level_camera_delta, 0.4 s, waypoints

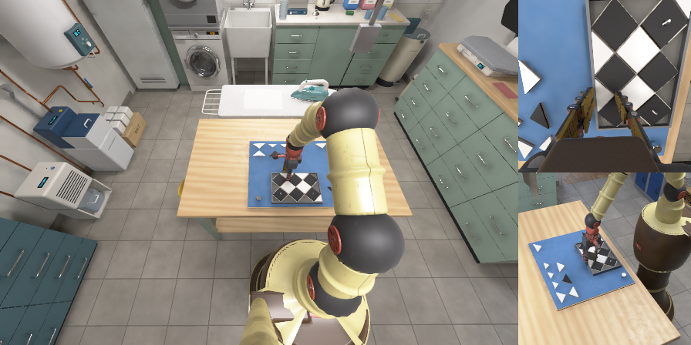R 158 872 510, 0 100 0, 0 0 -100, 44. Base. Camera 1809, 0 86 51, 100 0 0

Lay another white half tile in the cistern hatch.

R500487502500501500501 B500500500
